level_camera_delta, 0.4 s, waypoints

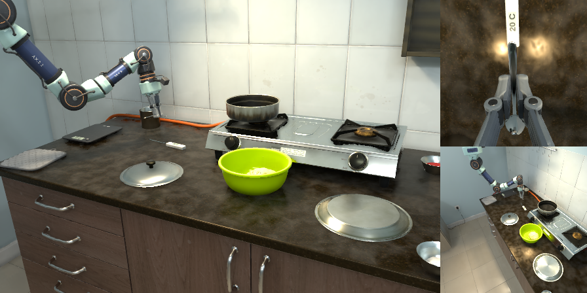R -266 422 1541, 19 97 -14, -59 0 -81, 6. Base. Camera 552, -1 35 94, 100 4 0

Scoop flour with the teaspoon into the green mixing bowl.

R511475529493481489494 B500500500
